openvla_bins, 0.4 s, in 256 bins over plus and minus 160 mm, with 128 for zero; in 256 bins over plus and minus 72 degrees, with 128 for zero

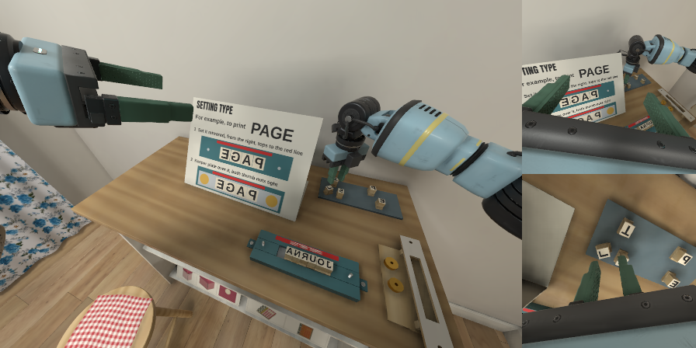R 239 13 554, 2 76 65, 95 -21 22, 27. L -133 -111 244, 73 -16 67, 61 60 -52, 110. Base. Camera 1273, 0 -75 -66

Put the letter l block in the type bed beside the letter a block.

123 137 138 128 128 128 63 128 128 128 128 128 128 255 128 128 128
